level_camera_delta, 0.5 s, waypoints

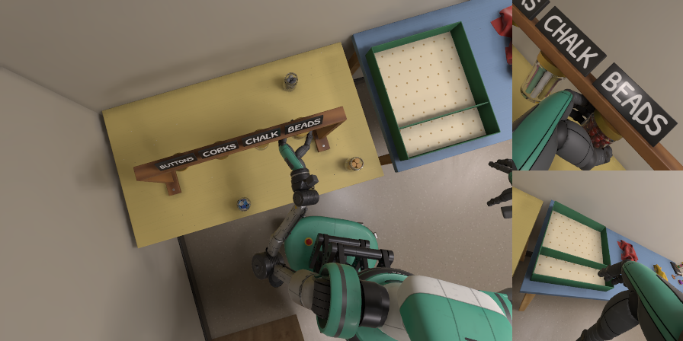R 693 895 22, 0 100 0, 14 0 99, 96, tips 15 -12 123, 21 106 124, 4 106 125, -13 107 122, -28 104 102. L 134 951 199, 42 21 88, 90 1 -43, 48, tips 14 -17 124, 21 -79 125, 4 -80 125, -13 -80 121, -28 -76 109. Base. Camera 1247, -1 100 7, 100 1 0

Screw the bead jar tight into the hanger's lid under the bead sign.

R501500499500500500500 L500501500500443501485t503476495i500514498m500508499r500504500l500500500 B500500500
